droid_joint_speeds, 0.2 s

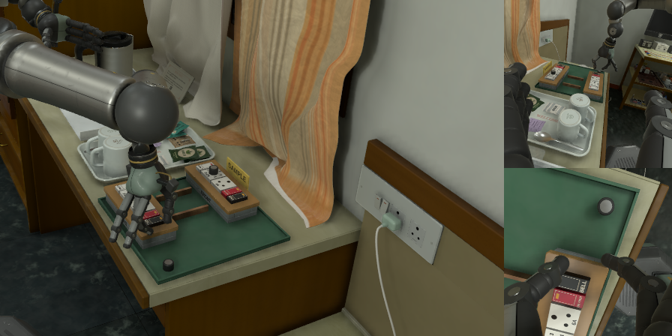R joints 100 86 -122 137 -83 -25 -38, 299 -428 79, 4 -21 -98, -100 0 -4, 36, tips 0 -31 145, 23 103 129, 0 23 146, -23 102 129. L joints 51 52 -50 91 -58 56 132, 511 106 284, -19 -98 -7, -98 18 10, 126, tips 0 76 145, 23 -74 147, 0 -74 147, -23 -74 147. Torso joints 695. Camera -506 -1253 927, 69 50 -52, 62 -78 8

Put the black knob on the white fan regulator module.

[-0.09, 0.19, -0.03, -0.05, -0.02, -0.23, -0.44, 0.74, 0.000, 0.008, 0.005, 0.000, 0.007, -0.012, 0.000, 0.051, 0.014, 0.000, 0.006, -0.001, 0.00, 0.00, 0.00, 0.00, 0.00, 0.00, 0.00, 0.00, 0.000, 0.000, 0.000, 0.000, 0.000, 0.000, 0.000, 0.000, 0.000, 0.000, 0.000, 0.000, 0.000]
